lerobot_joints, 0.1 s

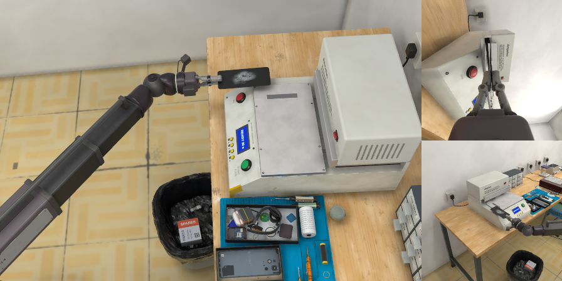R joints 38 159 159 -94 -53 3, 676 -686 892, -1 -100 6, 0 6 100, 1. Torso joints 380. Camera -315 -688 2067, 55 2 -84, -3 -100 -5
{"j1.pos": 38.0, "j2.pos": 158.9, "j3.pos": 158.8, "j4.pos": -94.5, "j5.pos": -52.7, "j6.pos": 2.6, "grip.pos": 2, "t1.pos": 380.4}

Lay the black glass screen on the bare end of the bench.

{"j1.pos": 34.9, "j2.pos": 173.2, "j3.pos": 173.2, "j4.pos": -93.3, "j5.pos": -55.8, "j6.pos": 1.8, "grip.pos": 0, "t1.pos": 383.4}
